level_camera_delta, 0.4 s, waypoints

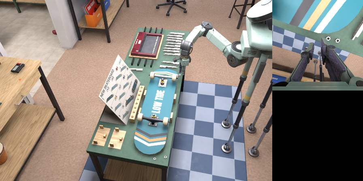R 272 1279 1395, -4 100 -1, -11 1 99, 18. Base. Camera 1346, -5 72 69, 100 7 0

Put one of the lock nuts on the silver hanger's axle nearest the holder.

R499509528501498496500 B500500500
